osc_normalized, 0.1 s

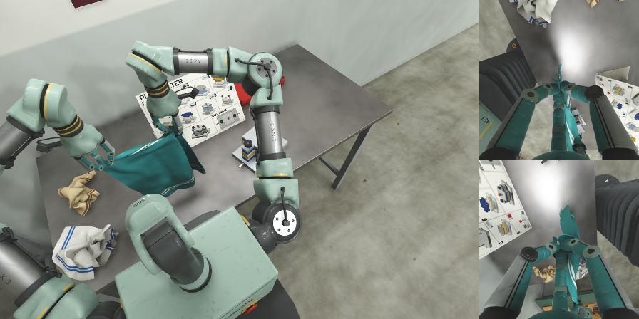R 454 -128 340, 0 0 -100, -71 70 0, 2, tips 0 -6 147, 10 5 147, -6 7 146. L 452 98 337, 0 0 -100, 96 26 0, 0, tips 0 9 146, 2 -5 146, -7 -5 146. Base. Camera -112 -46 913, 50 -27 -82, -54 -84 -5

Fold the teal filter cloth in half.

[0.000, 0.000, 0.000, 0.000, 0.000, 0.000, 0.36, 0.000, 0.000, 0.000, 0.000, 0.000, 0.000, 0.000, 0.000, 0.000, 0.000, 0.000, 0.000, 0.000, 0.000, 0.000, 0.40, 0.000, 0.000, 0.000, 0.000, 0.000, 0.000, 0.000, 0.000, 0.000, 0.000, 0.000, 0.000]
